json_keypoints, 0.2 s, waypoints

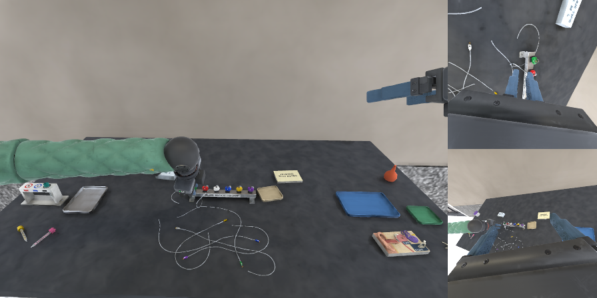R 631 -222 446, 71 55 -45, 53 -83 -18, 110. L 707 220 97, 45 6 -89, 89 -4 45, 16. Camera 150 16 589, 85 16 -51, 18 -98 0
{"right": {"points": [546.7, -287.3, 499.8, 597.0, -167.9, 457.0, 665.8, -275.8, 434.1]}, "left": {"points": [653.2, 213.1, 204.1, 723.3, 219.4, 105.2, 690.9, 220.9, 89.0]}}

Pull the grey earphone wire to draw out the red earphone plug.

{"right": {"points": [546.5, -287.3, 499.8, 596.8, -167.9, 457.0, 665.7, -275.8, 434.3]}, "left": {"points": [658.8, 218.3, 198.9, 725.6, 223.4, 97.6, 693.0, 219.0, 82.4]}}
